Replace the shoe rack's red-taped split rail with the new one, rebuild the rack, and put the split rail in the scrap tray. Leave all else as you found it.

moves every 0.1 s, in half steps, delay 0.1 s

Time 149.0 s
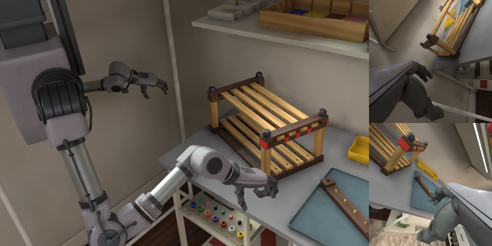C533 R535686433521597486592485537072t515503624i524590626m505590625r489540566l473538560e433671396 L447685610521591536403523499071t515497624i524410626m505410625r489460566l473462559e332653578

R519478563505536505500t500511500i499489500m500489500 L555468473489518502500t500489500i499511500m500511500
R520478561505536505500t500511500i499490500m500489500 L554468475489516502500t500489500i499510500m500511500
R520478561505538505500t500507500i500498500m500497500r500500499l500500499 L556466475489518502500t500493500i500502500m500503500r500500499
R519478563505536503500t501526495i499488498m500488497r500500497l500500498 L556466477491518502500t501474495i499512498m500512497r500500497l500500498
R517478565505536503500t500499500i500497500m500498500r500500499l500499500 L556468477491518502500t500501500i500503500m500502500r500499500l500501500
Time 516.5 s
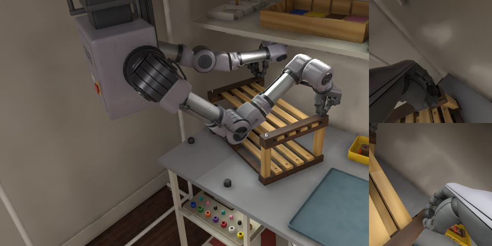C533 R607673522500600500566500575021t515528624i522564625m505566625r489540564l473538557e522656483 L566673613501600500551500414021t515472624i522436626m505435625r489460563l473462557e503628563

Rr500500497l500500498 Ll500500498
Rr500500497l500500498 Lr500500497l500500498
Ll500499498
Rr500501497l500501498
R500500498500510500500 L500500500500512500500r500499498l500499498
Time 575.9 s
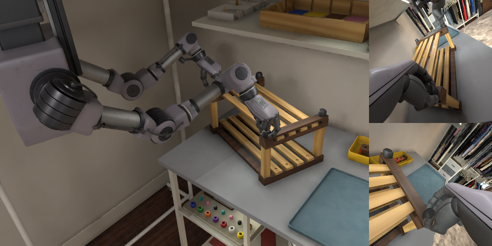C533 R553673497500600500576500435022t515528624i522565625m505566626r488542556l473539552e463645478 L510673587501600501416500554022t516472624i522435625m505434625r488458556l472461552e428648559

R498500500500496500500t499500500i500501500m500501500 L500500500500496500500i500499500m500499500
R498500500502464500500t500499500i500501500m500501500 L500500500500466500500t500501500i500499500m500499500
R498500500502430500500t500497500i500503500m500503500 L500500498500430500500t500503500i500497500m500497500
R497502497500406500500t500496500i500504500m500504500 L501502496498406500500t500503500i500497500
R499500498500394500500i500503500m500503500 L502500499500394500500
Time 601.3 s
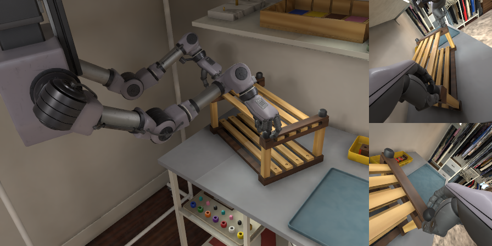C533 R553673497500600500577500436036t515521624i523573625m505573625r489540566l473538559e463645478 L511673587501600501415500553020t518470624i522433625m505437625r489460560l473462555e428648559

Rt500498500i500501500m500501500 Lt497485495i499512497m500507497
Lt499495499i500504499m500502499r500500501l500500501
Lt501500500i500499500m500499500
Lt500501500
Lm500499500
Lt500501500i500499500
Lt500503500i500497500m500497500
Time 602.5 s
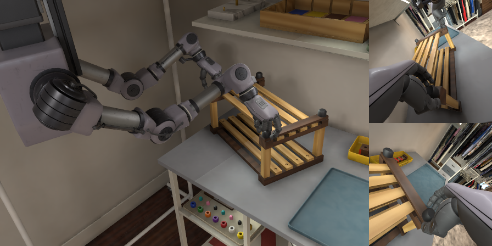C533 R553673497500600500577500436039t515520624i523573625m505574625r489540566l473538559e463645478 L510673587500600500415500553039t517480624i523426626m505425625r489460563l473462557e428648559

hold
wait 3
R500498500
R500494500
R500488500
R500478500 L500494500499500498500
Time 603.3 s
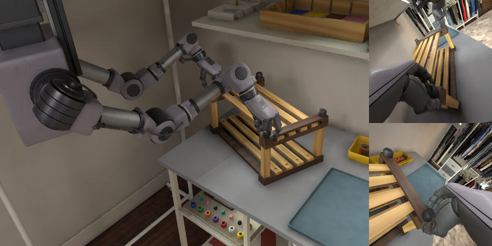C533 R553673497500600500577500436039t515520624i523573625m505574625r489540566l473538559e463645478 L510673587500600500415500553039t516480624i523426626m505426625r489460566l473462559e428648559

R500468500 L498486501496500493500
R500464500 L498476501493500488500
R499470498500498500500 L498468501490500483500
R495478488498492501500 L495468503490500483500
R490486481495484503500 L491474502493500488500
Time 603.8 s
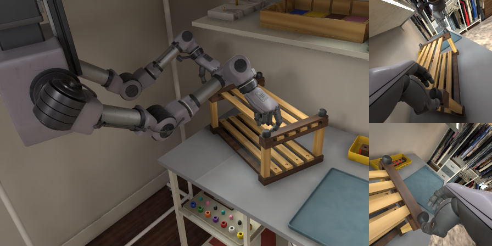C533 R552665497500600500577500436039t515520624i523573625m505574625r489540566l473538559e464643479 L510668587509599496416510553039t516480624i523426626m505426625r489460566l473462559e425649561

R487492470493474504500 L481482502498494493500
R484492463492466506500 L468488503501488494500
R481494458490464506500 L450494504507482498500
R480494458490464506500 L439498505511478499500
R479496460489464503500 L435498505510476500500
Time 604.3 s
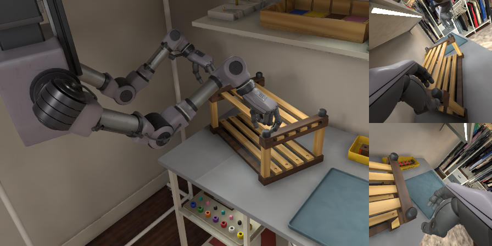C533 R549662488497600493590500457039t515520624i523573625m505574625r489540566l473538559e460650475 L504664588517599496413516546039t516480624i523426626m505426625r489460566l473462559e417656563

R479496460489464503500 L435500505510476500500
R472496456489464503500 L435500506512476501500
R465498450489464501500 L435500506512478503500
R454500445489464501500 L435500506511478505500
R446502443489464501500 L436498507511476505500
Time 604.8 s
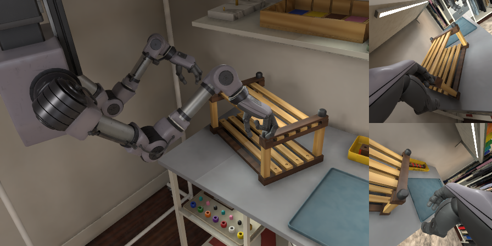C533 R542661476498599483599500489039t515520624i523573625m505574625r489540566l473538559e454658469 L486663590516598510405513527039t516480624i523426626m505426625r489460566l473462559e402666559

R444502443490464500500 L437498505512476503500
R445504441488462499500 L436500507511476505500
R445504439488462499500 L435500506511476505500
R445502439488464499500 L435500506511474505500
R446502441490466498500 L435500506511474507500
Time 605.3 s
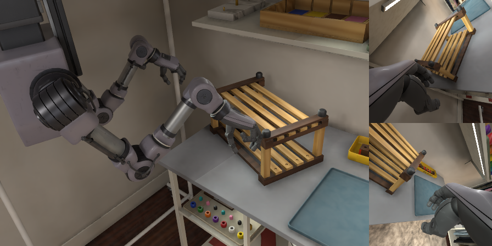C533 R527662460507596474597499524039t515520624i523573625m505574625r489540566l473538559e443669459 L468663592509597523401508506039t516480624i523426626m505426625r489460566l473462559e391672554

R446504441490464498500 L432500508510474509500
R454504443491466496500 L430498507512474509500
R467502449493472496500 L432498508510474509500
R482500463494480499500 L441500506509478506500
R495500478496488499500 L453500505509482506500
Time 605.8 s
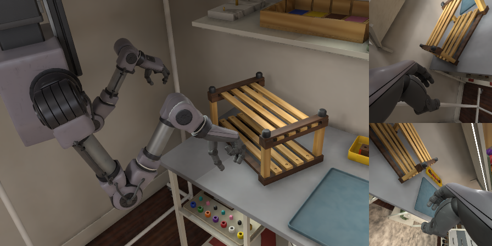C533 R515662445520593470585499553039t515520624i523573625m505574625r489540566l473538559e436676436 L450662594497594533402503483039t516480624i523426626m505426625r489460566l473462559e383676547

L474500506505490505500
R500500498 L491500504501496502500
L497500503
hold
hold
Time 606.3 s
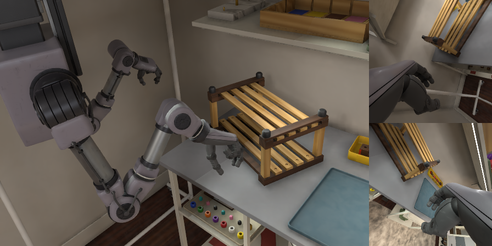C533 R514662442522593469582500557039t515520624i523573625m505574625r489540566l473538559e436677428 L443662596491593536403501474039t516480624i523426626m505426625r489460566l473462559e380677545

hold
hold
hold
hold
hold
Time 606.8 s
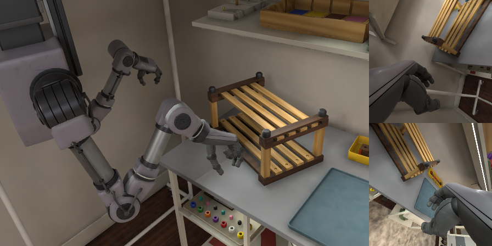C533 R515662442522593469582500557039t515520624i523573625m505574625r489540566l473538559e436677428 L443662595491593536403501474039t516480624i523426626m505426625r489460566l473462559e380677545

hold
hold
hold
hold
hold
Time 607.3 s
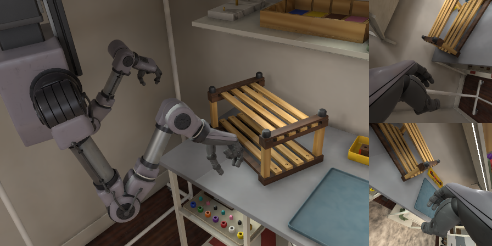C533 R515662442522593469582500557039t515520624i523573625m505574625r489540566l473538559e436677428 L443662595491593536403501474039t516480624i523426626m505426625r489460566l473462559e380677545

done
